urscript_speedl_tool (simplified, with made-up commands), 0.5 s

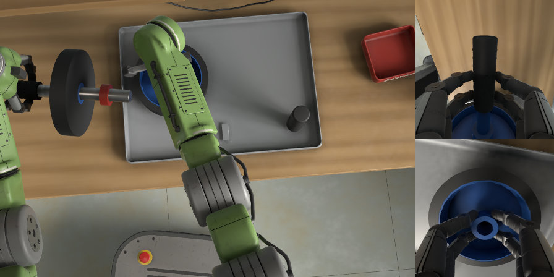R -109 1257 349, 0 100 0, -26 0 97, 19, tips 19 -18 146, 18 18 146, -18 19 146, -18 -18 146. L -393 1094 285, 2 100 -1, 9 0 100, 28, tips 18 21 146, 18 -23 146, -18 -23 146, -18 21 145. Camera 1284, -2 99 17, 100 2 0

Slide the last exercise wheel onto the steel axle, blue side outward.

right: speedl(in_tool([0.000, 0.001, -0.002, 0.00, 0.00, 0.00]), a=5)
right: rq_move(251)
right: set_thumb([0.000, 0.017, -0.010])
right: set_index([0.000, -0.025, -0.017])
right: set_middle([0.000, -0.022, -0.016])
right: set_ring([0.000, 0.024, -0.018])
left: speedl(in_tool([0.000, 0.000, 0.000, 0.00, 0.00, 0.00]), a=5)
left: rq_move(228)
left: set_thumb([0.000, 0.000, 0.000])
left: set_index([0.000, 0.000, 0.000])
left: set_middle([0.000, 0.000, 0.000])
left: set_ring([0.000, 0.000, 0.000])
